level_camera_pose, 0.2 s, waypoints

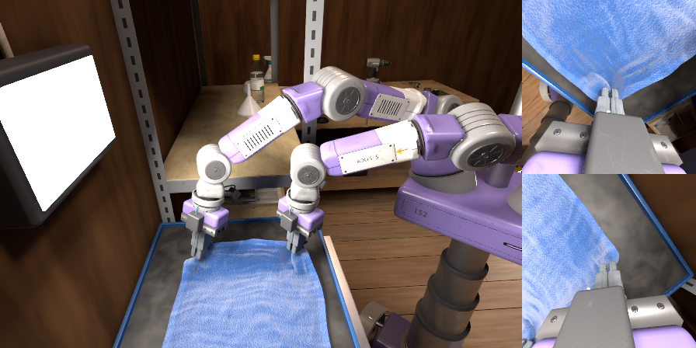R -162 511 544, -24 96 -14, -86 -14 49, 5. L 64 510 555, -8 99 7, -68 -11 73, 5. Camera 1529, -2 49 87, 100 3 0
R460628386476596486414486549005 L516628389492599507432489573005

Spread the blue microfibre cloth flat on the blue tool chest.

R459633394479597492414486550007 L516633398492599509432488573006
